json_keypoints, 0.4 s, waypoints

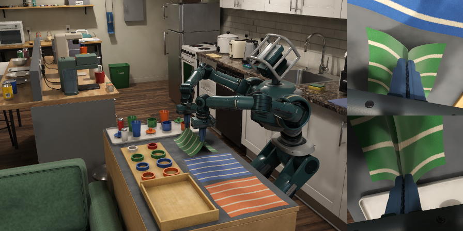R 503 -111 77, 1 7 -100, 100 3 1, 2. L 493 99 75, -1 -8 -100, 100 3 -1, 2. Base. Camera 1127 1754 811, -27 -91 -32, -96 29 -2
{"right": {"points": [501.0, -119.5, 196.3, 491.6, -111.8, 76.4, 513.5, -111.2, 76.7]}, "left": {"points": [493.8, 108.5, 194.9, 504.0, 99.0, 75.2, 482.1, 98.4, 75.4]}, "base": [0.0, 0.0, 0.000]}

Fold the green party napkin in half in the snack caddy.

{"right": {"points": [500.5, -119.8, 239.9, 493.6, -111.9, 119.9, 513.6, -111.4, 120.5]}, "left": {"points": [494.3, 107.8, 237.9, 505.0, 98.3, 118.3, 485.0, 97.9, 118.3]}}
